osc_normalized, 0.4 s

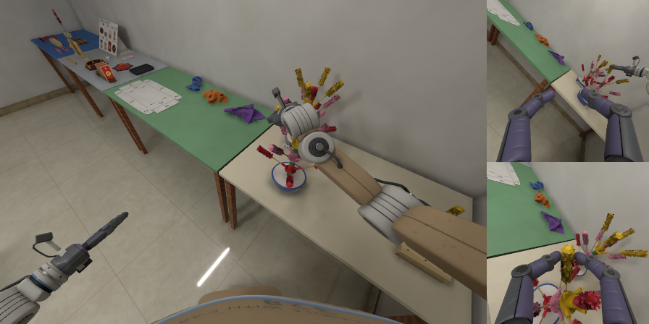R 643 -193 391, 88 -7 -46, 16 -88 45, 18, tips 0 -17 145, 0 17 146. L 347 314 273, 83 -53 -16, -28 -65 71, 41, tips 0 29 146, 0 -29 147. Base. Head -6 49. Camera 92 -6 765, 66 -7 -75, -10 -99 0

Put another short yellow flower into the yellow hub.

[0.000, 0.000, 0.000, 0.000, 0.000, 0.000, 0.36, 0.000, -0.065, 0.001, 0.000, 0.062, 0.001, 0.000, 0.000, 0.000, 0.000, 0.000, 0.000, 0.35, 0.000, 0.000, 0.000, 0.000, 0.000, 0.000, 0.000, 0.000, 0.000, 0.000, 0.000]
